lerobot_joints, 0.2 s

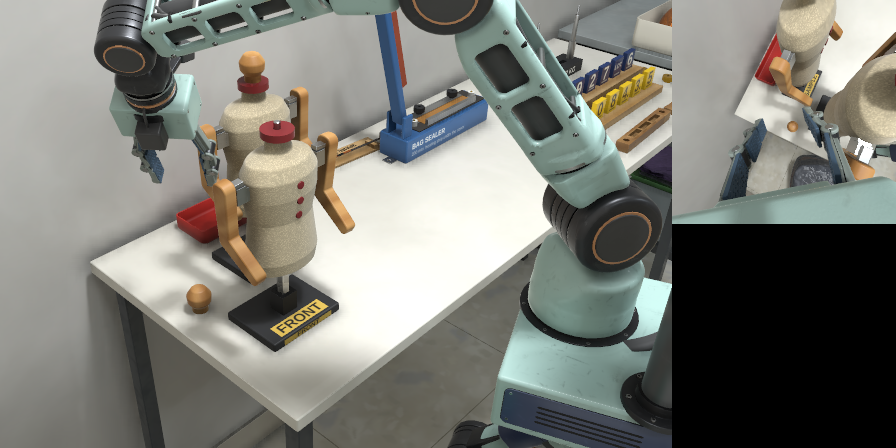R joints -34 31 -23 82 -18 68 93, 589 41 256, 14 -46 -88, -96 -29 0, 66. Torso joints 284. Camera 28 842 799, 31 -77 -55, -92 -38 1
{"j1.pos": -33.8, "j2.pos": 31.1, "j3.pos": -23.1, "j4.pos": 81.7, "j5.pos": -18.3, "j6.pos": 68.5, "j7.pos": 93.5, "grip.pos": 48, "t1.pos": 284.3}

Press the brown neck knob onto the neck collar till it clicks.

{"j1.pos": -34.1, "j2.pos": 35.8, "j3.pos": -23.3, "j4.pos": 83.4, "j5.pos": -18.2, "j6.pos": 63.6, "j7.pos": 97.6, "grip.pos": 48, "t1.pos": 284.3}
